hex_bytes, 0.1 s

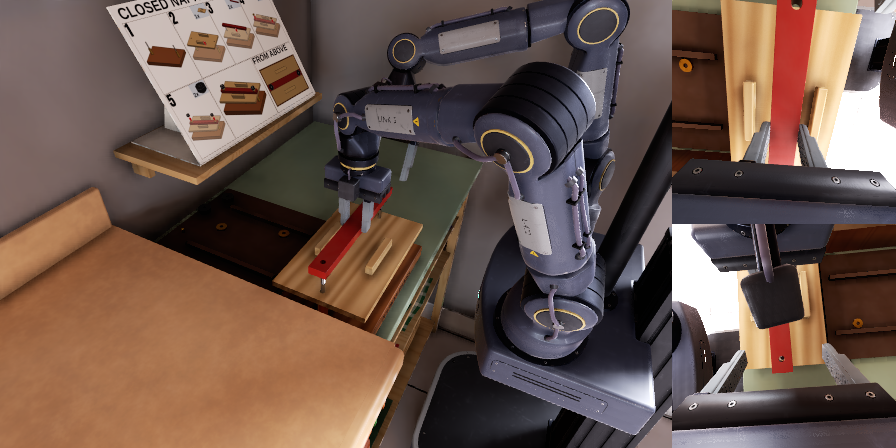R 95 465 789, -20 90 -38, -89 0 46, 95. L 44 516 677, 0 100 0, 89 0 -46, 33. Base. Camera 680, 1 61 79, 100 -1 0

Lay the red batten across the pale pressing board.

8008008008008008002308047FC81A800800800C9A800800800
